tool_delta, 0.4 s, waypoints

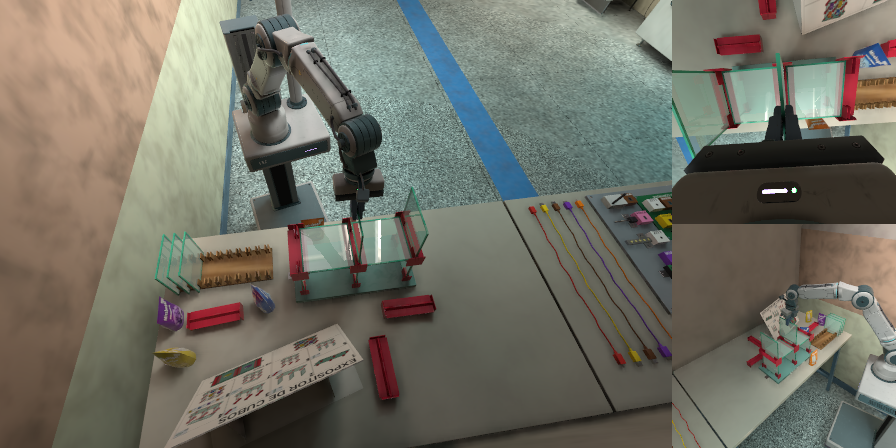R 47 635 423, 2 99 -17, -99 0 -14, 4. Base. Camera 1825, -1 85 53, 100 1 0

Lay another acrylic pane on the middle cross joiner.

R499500502500500500496 B500500500
